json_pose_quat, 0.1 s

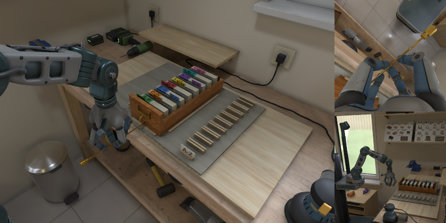R 564 -77 44, 0 0 -100, 16 99 0, 2, tips 0 -15 156, 37 0 157, 0 6 155, -37 0 157. Base. Camera 242 -495 604, 63 42 -65, 56 -83 2
{"arm": {"position": [0.564, -0.077, 0.044], "rotation": [0.001, -0.083, -0.997, 0.001], "gripper": 0.002, "thumb": [0.000, -0.015, 0.156], "index": [0.037, 0.000, 0.157], "middle": [0.000, 0.006, 0.155], "ring": [-0.037, 0.000, 0.157]}, "base": [0.000, 0.000, 0.000]}

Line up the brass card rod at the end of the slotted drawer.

{"arm": {"position": [0.586, -0.080, 0.044], "rotation": [-0.003, -0.083, -0.997, 0.002], "gripper": 0.000, "thumb": [0.000, -0.006, 0.152], "index": [0.038, 0.000, 0.158]}}
